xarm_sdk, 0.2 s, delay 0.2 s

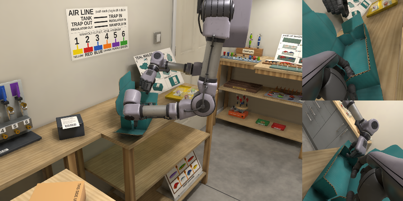R 388 -109 120, 22 13 -97, 6 99 14, 17, tips 15 23 108, 23 66 110, 5 44 71, -11 41 64, -27 38 58. L 391 112 29, -3 -5 -100, -39 92 -3, 0, tips 14 -38 108, 21 -50 109, 5 -45 63, -12 -43 55, -28 -40 51. Base. Camera 50 1217 638, 21 -90 -38, -97 -23 0
right.set_servo_cartesian([388.1, -109.4, 119.9, 171.6, 12.3, 174.8])
right.set_gripper_position(151)
right.move_thumb(15.1, 23.0, 108.5)
right.move_index(22.6, 65.7, 109.8)
right.move_middle(5.0, 44.4, 70.7)
right.move_ring(-11.4, 40.7, 63.7)
right.move_little(-27.2, 38.1, 57.6)
left.set_servo_cartesian([391.2, 111.8, 29.2, -178.2, -2.8, -156.8])
left.set_gripper_position(0)
left.move_thumb(14.0, -37.7, 107.8)
left.move_index(21.1, -50.0, 109.3)
left.move_middle(5.0, -44.9, 62.7)
left.move_ring(-11.8, -43.1, 55.2)
left.move_little(-27.6, -39.6, 50.8)
base.move(0.0, 0.0, 0.0)

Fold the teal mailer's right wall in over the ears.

right.set_servo_cartesian([373.8, -121.0, 144.9, 168.0, 1.0, 175.5])
right.set_gripper_position(118)
right.move_thumb(15.3, 26.0, 108.6)
right.move_index(22.5, 66.2, 109.8)
right.move_middle(5.0, 43.3, 73.6)
right.move_ring(-11.3, 40.2, 65.9)
right.move_little(-27.4, 37.8, 58.8)
left.set_servo_cartesian([388.0, 112.1, 23.0, -178.5, -3.4, -156.8])
left.move_thumb(18.2, -52.8, 99.1)
left.move_index(20.1, -35.6, 98.3)
left.move_ring(-11.6, -42.3, 56.1)
left.move_little(-27.4, -39.8, 50.9)
base.move(0.1, -0.1, 0.0)
